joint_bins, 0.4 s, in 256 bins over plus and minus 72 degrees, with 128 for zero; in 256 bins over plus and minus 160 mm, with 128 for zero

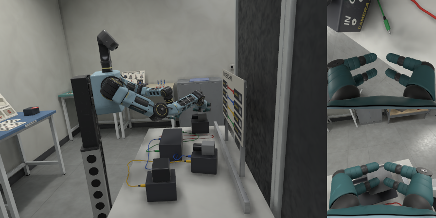R joints 51 4 -34 57 60 -57 50, 669 38 1008, 41 69 -60, 86 -51 0, 8, tips 19 -12 109, 19 12 109, -19 12 109, -19 -12 109. L joints 52 38 -66 106 50 -87 73, 491 131 933, 25 -2 -97, -94 -24 -23, 16, tips 19 16 109, 19 -16 109, -19 -16 109, -19 16 109. Torso joints 776. Base. Camera 116 -1362 1434, 18 95 -26, 97 -21 -8

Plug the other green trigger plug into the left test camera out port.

128 128 128 129 128 128 128 18 128 128 128 128 128 128 128 128 128 128 128 128 129 100 129 90 131 119 151 37 128 128 128 128 128 128 128 128 128 128 128 128 128 128 128 128
